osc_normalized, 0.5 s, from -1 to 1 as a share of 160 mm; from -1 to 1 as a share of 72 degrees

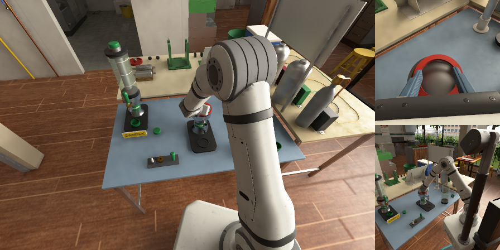R 620 255 960, 75 -14 -64, -18 -98 1, 60. Base. Camera -2 170 1544, 63 17 -76, 26 -96 0

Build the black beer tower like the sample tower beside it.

[0.005, 0.043, -0.035, -0.003, -0.013, 0.000, -0.26, 0.000, 0.000, 0.000]
